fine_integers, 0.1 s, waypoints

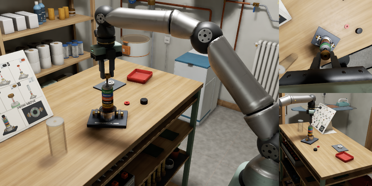R 675 23 211, 0 0 -100, -38 -93 0, 28. Camera 14 778 651, 49 -74 -46, -82 -57 3
67496,2270,21117,-30820,5998,5,2817

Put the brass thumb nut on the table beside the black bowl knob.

66471,695,24254,-30810,6064,23,0
